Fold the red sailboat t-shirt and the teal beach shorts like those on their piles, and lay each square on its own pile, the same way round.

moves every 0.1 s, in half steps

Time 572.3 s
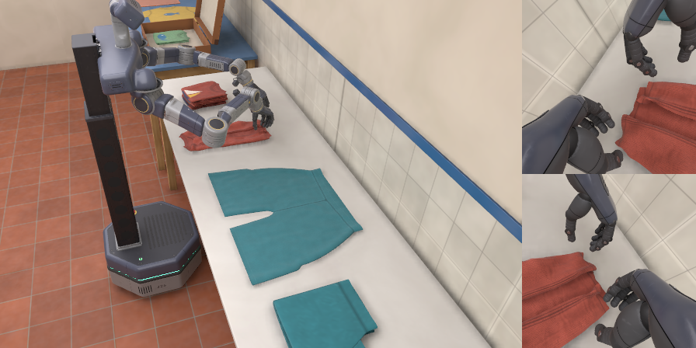C538 R499786711491600500563506577035t515522624i521572626m504572625r487572622l473574610e454736618 L495789749497600494404499528034t515478624i521428625m504429626r487428622l472426609e402737799

R533516515501508498500 L502506492501484504500
R529516516501508498500 L500506494501486504500
R525516514500506500500 L500506494501486504500
R523514514500506500500 L500506494501488503500
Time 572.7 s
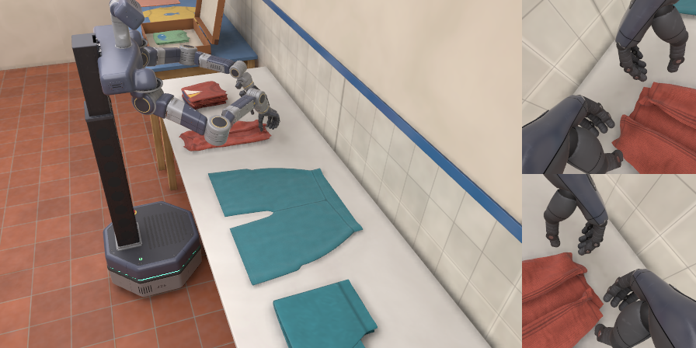C538 R505790714491600501567506574035t515522624i521572626m504572625r487572622l473574610e456738624 L495791748494600494402495517034t515478624i521428625m504429626r487428622l472425609e405737797

R511508510
L498500499500498500500
L496498499e504490499
Le504490499
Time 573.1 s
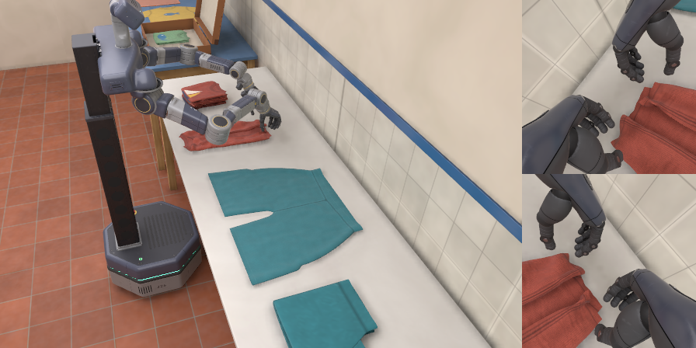C538 R506791715491600501568506573035t515522624i521572626m504572625r487572622l473574610e456738626 L495791748494600494401495516034t515478624i521428625m504429626r487428622l472425609e405736797

hold
R498500499m500501500r500501500
R501502504500496500500 L502504501499500502500
R504504508502494501500t500499500l500501500 L506508500m500499500r500499500
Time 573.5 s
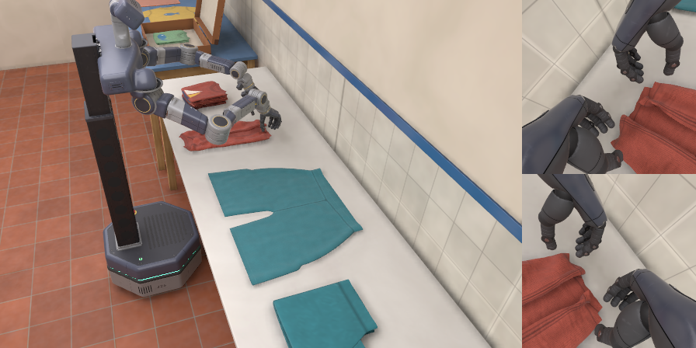C538 R507791715491600501567506574035t515522624i521572626m504572625r487573622l473574610e456738626 L496791748494600494401495516034t515478624i521428625m504429626r487428622l472425609e406736797

R505508510502492501500 L507512498497500501500
R504510512502490501500i500501500 L507514498
R503512511501490503500 L506516500498498499500
R503514509501490503500t500499500i500501500m500501500r500501499l500501500 L506516500498498499500t500501500i500499500
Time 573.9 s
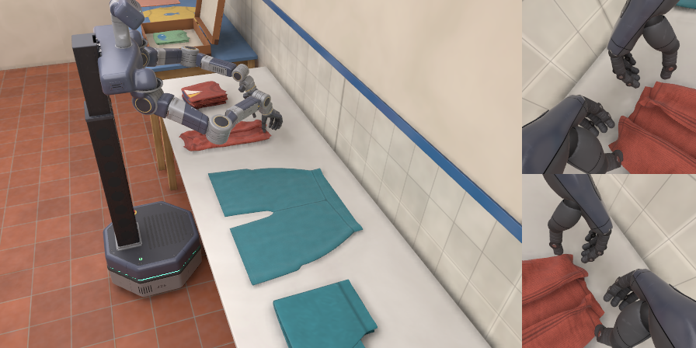C538 R508794718489599501561506579036t515521624i521573626m504573625r487573622l473575610e457740629 L498795747493599492401494515035t515478624i521428625m504428626r487427622l472425609e407737795

R504516508500488500500 L504518499497498501500
R502518507500488500500r500501500e503504518 L501520498497498501500
R499520504501492503500 L498520499
R498520499501494503500 L497518501
